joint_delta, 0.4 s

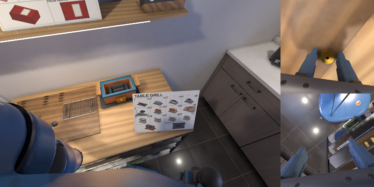R joints -1 -44 143 0 -99 1, 175 -214 988, 0 0 -100, 0 100 0, 94. L joints 75 12 79 0 -91 67, 191 634 887, 0 0 -100, -62 -78 0, 44. Torso joints 822. Base. Camera 101 17 1739, 57 14 -81, 24 -97 0

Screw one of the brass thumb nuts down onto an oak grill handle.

L501504490502501499474 B500500500
